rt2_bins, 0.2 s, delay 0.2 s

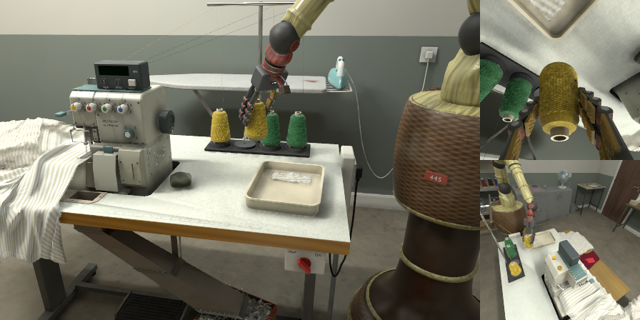R 420 -495 934, -10 -48 -87, 98 -21 0, 62. Base. Camera 1246 295 1246, -64 -67 -38, -72 70 -1

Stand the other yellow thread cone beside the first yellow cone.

0 106 96 128 128 128 123 158 128 128 128
